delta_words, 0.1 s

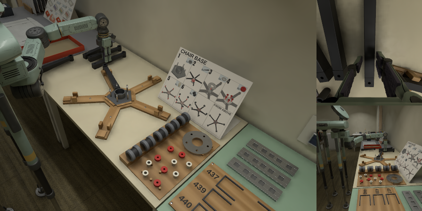R -301 783 1353, 0 100 0, 69 0 -72, 37. Base. Camera 828, 4 66 75, 100 -6 0

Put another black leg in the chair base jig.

R right 1 down 16 tipaway 0 B500500500
